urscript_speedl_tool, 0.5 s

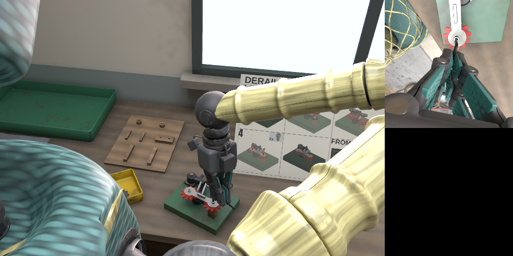R 62 766 698, 8 98 -20, 84 5 55, 3. Camera 897, -1 62 78, 100 1 0

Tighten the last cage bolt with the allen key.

speedl(in_tool([-0.001, 0.000, 0.010, 0.00, 0.00, 0.00]), a=5)
rq_move(255)
